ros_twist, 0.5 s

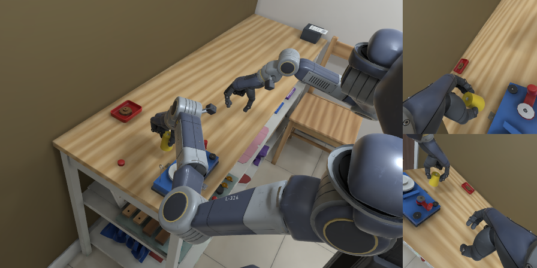R 398 -346 175, 0 0 -100, 100 8 0, 45, tips 15 17 124, 24 77 125, 6 77 125, -10 40 66, -22 39 59. L 548 -119 109, 1 0 -100, -81 58 -1, 29, tips 15 -25 124, 23 -69 125, 6 -68 125, -10 -40 59, -21 -41 54. Base. Camera 212 556 820, 24 -71 -66, -89 -43 15

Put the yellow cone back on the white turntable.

right_twist: {linear: {x: 0.000, y: 0.000, z: 0.000}, angular: {x: 0.00, y: 0.00, z: 0.00}}
right_gripper: {position: 0.045}
right_thumb: {thumb_x: 0.000, thumb_y: 0.000, thumb_z: 0.000}
right_index: {index_x: 0.000, index_y: 0.000, index_z: 0.000}
right_middle: {middle_x: 0.000, middle_y: 0.000, middle_z: 0.000}
right_ring: {ring_x: 0.000, ring_y: 0.000, ring_z: 0.000}
right_little: {little_x: 0.000, little_y: 0.000, little_z: 0.000}
left_twist: {linear: {x: -0.122, y: 0.085, z: 0.166}, angular: {x: 0.00, y: 0.00, z: 0.00}}
left_gripper: {position: 0.014}
left_thumb: {thumb_x: 0.002, thumb_y: -0.006, thumb_z: -0.002}
left_index: {index_x: 0.000, index_y: 0.003, index_z: -0.001}
left_middle: {middle_x: 0.000, middle_y: 0.004, middle_z: 0.000}
left_ring: {ring_x: -0.002, ring_y: -0.003, ring_z: -0.003}
left_little: {little_x: 0.000, little_y: -0.001, little_z: -0.006}
cmd_vel: {linear: {x: 0.000, y: 0.000}, angular: {z: 0.000}}
